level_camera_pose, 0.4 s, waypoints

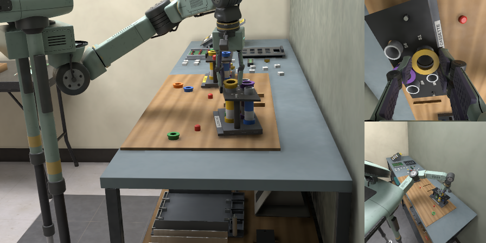R 126 339 1429, 4 99 15, -96 0 26, 42. Base. Camera 502, -1 31 95, 100 5 0
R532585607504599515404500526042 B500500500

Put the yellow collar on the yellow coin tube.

R532587608501600503404501526033
